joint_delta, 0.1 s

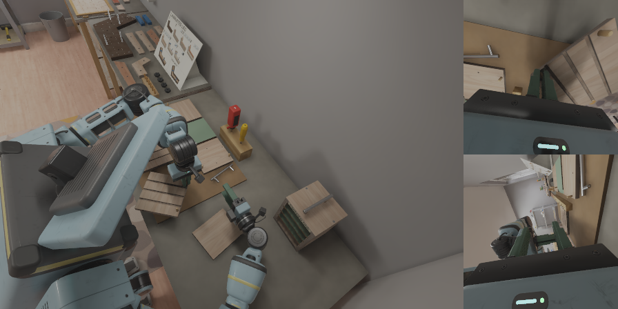R joints 86 45 -51 95 146 -52 13, 549 -96 151, 1 100 0, 1 0 -100, 45. L joints 134 18 -87 105 101 -93 -4, 442 21 125, 0 0 -100, -100 4 0, 6. Torso joints 297. Base. Camera 266 -427 944, 39 46 -79, 84 -53 11

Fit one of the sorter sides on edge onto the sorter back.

R503501500503500501504500 L531518492496534500604494 T497
